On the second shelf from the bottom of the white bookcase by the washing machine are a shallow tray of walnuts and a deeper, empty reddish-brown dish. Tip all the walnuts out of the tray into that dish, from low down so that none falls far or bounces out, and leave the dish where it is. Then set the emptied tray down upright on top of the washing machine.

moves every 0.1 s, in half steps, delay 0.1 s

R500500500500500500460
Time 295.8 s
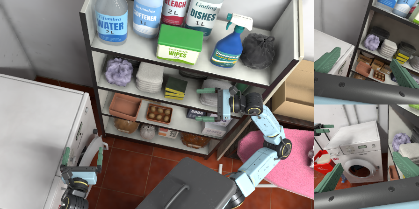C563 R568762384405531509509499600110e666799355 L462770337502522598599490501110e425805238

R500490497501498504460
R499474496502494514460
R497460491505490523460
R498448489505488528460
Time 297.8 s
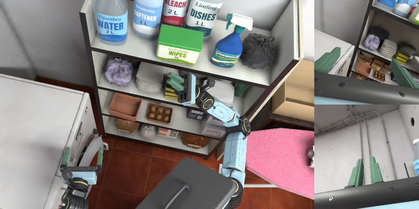C563 R532717388431428502508496600015e627807379 L462770337501522598600490501110e425805238

R442568552482520519500
R457580548481522515500
R469592543480524511500
R478600538478526509500
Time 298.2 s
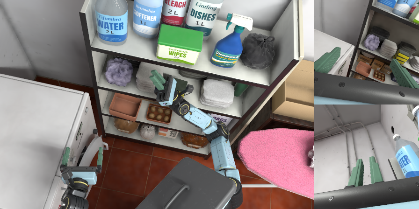C563 R520733399443421522523510597015e607824377 L462770337502522598600490501110e425805238

R488604531479526506500
R496606525477526502500
R502608520476528501500
R507610516475528499500
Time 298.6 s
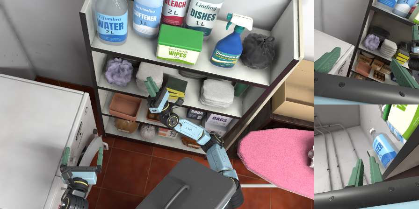C563 R518756405452425546541527587015e604839369 L462770337502522598600490501110e425805238

R510610513475526496500
R512612510475526494500
R513608507476526492500
R514610506475524491500
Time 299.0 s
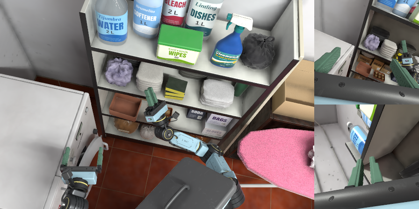C563 R521784408463439570561541568015e606853356 L462770337502522598600490501110e425805238

R517610506473524489500
R517612503474524486500
R517608503475522485500
R517606503474520484500e511522465
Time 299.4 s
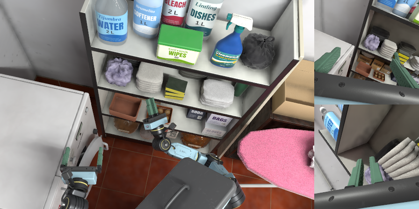C563 R524806408470455584574545550015e607859348 L462770337502522598599490501110e425805238

R518608505474518481500
R520604503474518481500
R523604504472516479500
R525602506472514479500
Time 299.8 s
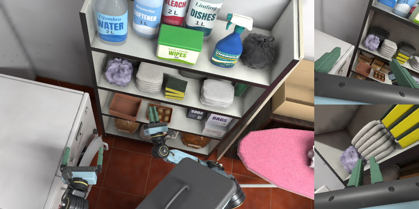C563 R529832409479480596587540528015e610865338 L462770337502522598599490501110e425805238

R531602509472516479500
R535602508472516482500
R538602508472514482500
R542600510471514484500
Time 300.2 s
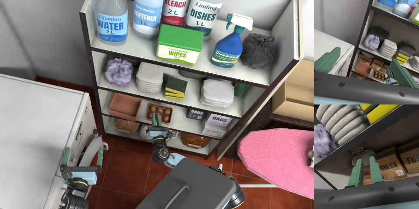C563 R536852410487500599594532512015e612867333 L462770337502522598599490501110e425805238

R549604511469516482500
R551602510471516484500
R551598513469516485500
R550598516468514483500
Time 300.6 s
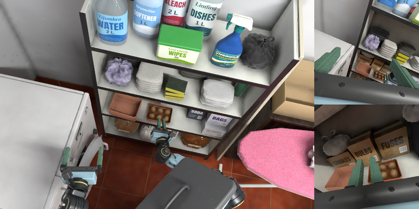C563 R547875413501523597598520495015e614868329 L462770337502522598600490501110e425805238

R548594516469510485500
R548592516469510485500
R539576515474508486500
R528556512479504489500
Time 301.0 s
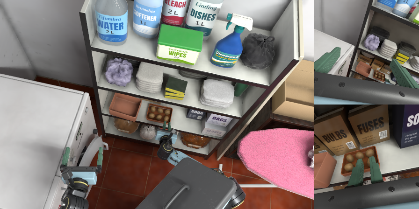C563 R557895416513544589598506483015e615868329 L462770337502522598600490501110e425805238

R517532506487502493500
R506512503
R500502500
hold
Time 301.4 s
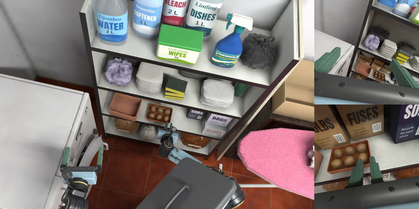C563 R560901417516550585598500482015e614867331 L462770337502522598600490501110e425805238

hold
R504510510
R511524523
R516534532
R516538534
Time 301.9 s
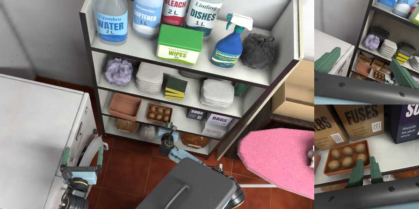C563 R562905421516550585598500481015e614867332 L462770337502522598600490501110e425805238

R515534533
R510526531
R508522529
R505520526
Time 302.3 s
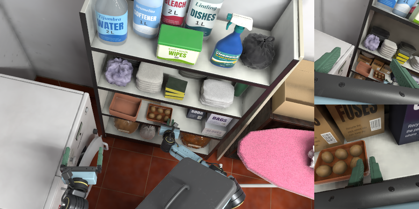C563 R565912428516550585598500481015e612866335 L462770337502522598600490501110e425805238

R505518526
R503518527
R502518526
R504516521
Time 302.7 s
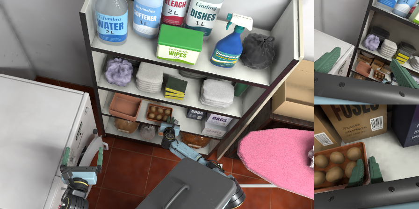C563 R566916434516550585598500482015e609864339 L462770337502522598600490501110e425805238

R504510516
hold
hold
R500500500500500500485
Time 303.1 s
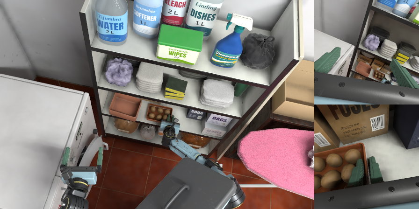C563 R566918437516550585598500482015e607863341 L462770337502522598600490501110e425805238

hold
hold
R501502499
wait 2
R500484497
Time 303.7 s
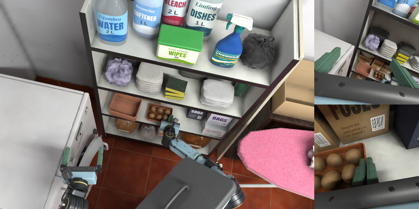C563 R566917437516550585598500482003e607863341 L462770337502522598599490501110e425805238

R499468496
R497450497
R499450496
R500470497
